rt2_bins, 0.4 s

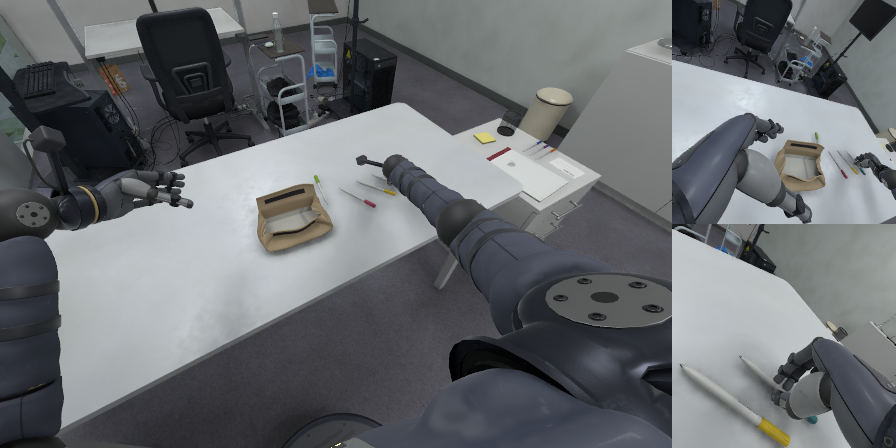R 681 -572 18, 18 -15 -97, 63 -74 22, 5, tips 15 35 124, 22 56 125, 4 54 125, -12 50 122, -28 51 109. L 615 20 296, -8 -87 -48, -97 -4 24, 96, tips 15 12 123, 21 -106 124, 4 -106 125, -13 -107 122, -28 -104 102. Camera 117 -38 677, 56 -32 -76, -49 -87 0

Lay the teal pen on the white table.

0 128 128 129 128 128 128 231 128 121 130 128 133 129 128 131 129 128 131 128 128 130 128 128 128 128 128 128 128 0 128 128 128 128 128 128 128 128 128 128 128 128 128 128 128
